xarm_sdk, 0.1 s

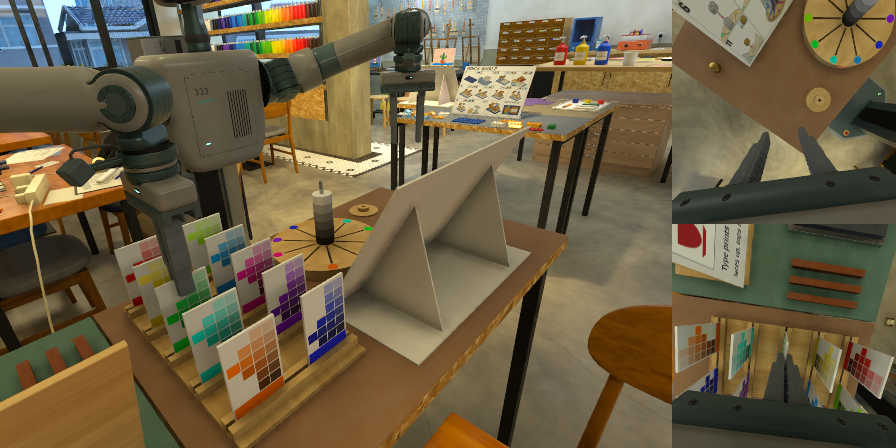R 591 -378 126, 0 0 -100, -100 1 0, 3. L 502 303 190, 0 0 -100, -72 -70 0, 52. Base. Camera 1090 -546 431, -65 63 -43, 71 70 -6
right.set_servo_cartesian([590.6, -378.4, 125.7, 179.8, 0.0, -90.7])
right.set_gripper_position(18)
left.set_servo_cartesian([502.3, 303.0, 190.3, 179.8, 0.0, -45.8])
left.set_gripper_position(344)
base.move(0.0, 0.0, 0.0)

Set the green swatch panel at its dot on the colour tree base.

right.set_servo_cartesian([590.3, -378.6, 127.7, 179.7, -0.1, -90.7])
right.set_gripper_position(0)
left.set_servo_cartesian([502.1, 303.5, 190.2, 180.0, 0.1, -45.7])
base.move(0.0, -0.1, 0.0)
